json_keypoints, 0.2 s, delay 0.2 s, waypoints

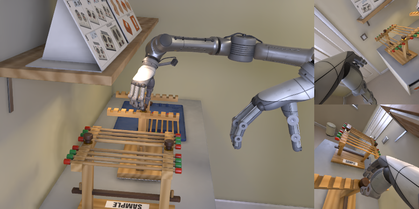R 831 -202 310, 0 0 -100, 41 91 0, 31, tips 15 27 134, 25 74 136, 7 74 135, -11 75 132. L 519 431 461, 0 0 -100, -100 0 0, 104, tips 9 10 133, 25 -112 135, 6 -113 135, -11 -113 131. Base. Camera 716 1145 755, 4 -95 -31, -100 -7 6
{"right": {"points": [830.7, -201.9, 429.7, 820.1, -225.2, 309.7, 841.3, -178.3, 309.7], "thumb": [14.7, 26.7, 134.0], "index": [25.1, 74.4, 135.6], "middle": [6.8, 74.4, 135.3], "ring": [-11.3, 75.5, 131.7]}, "left": {"points": [519.2, 431.2, 580.7, 457.2, 431.0, 460.8, 580.9, 431.0, 460.6], "thumb": [8.8, 9.9, 133.1], "index": [24.9, -112.5, 134.8], "middle": [6.5, -112.6, 135.3], "ring": [-11.4, -113.3, 131.3]}, "base": [0.0, 0.0, 0.000]}

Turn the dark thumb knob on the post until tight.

{"right": {"points": [831.3, -202.2, 429.6, 820.6, -221.9, 309.6, 841.4, -182.4, 309.6], "thumb": [15.2, 30.8, 134.0], "index": [25.1, 69.4, 135.6], "middle": [6.8, 70.4, 135.3], "ring": [-11.3, 70.5, 131.7]}, "left": {"points": [519.5, 431.5, 580.4, 457.5, 431.4, 460.5, 581.2, 431.4, 460.4]}, "base": [-0.4, 0.5, -0.001]}
